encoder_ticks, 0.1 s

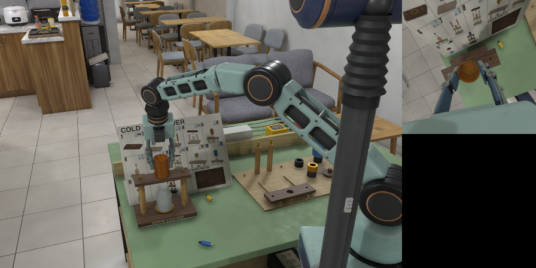R joints -62 48 -2 59 -10 63 53, 404 571 214, 24 5 -97, 20 -98 0, 51. Torso joints 331. Base. Camera -659 359 805, 91 6 -41, 6 -100 -2
1339,2599,2023,2723,1933,2767,2651,51,331,0,0,2048

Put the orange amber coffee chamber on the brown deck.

1340,2599,2023,2723,1933,2768,2650,76,331,0,0,2048
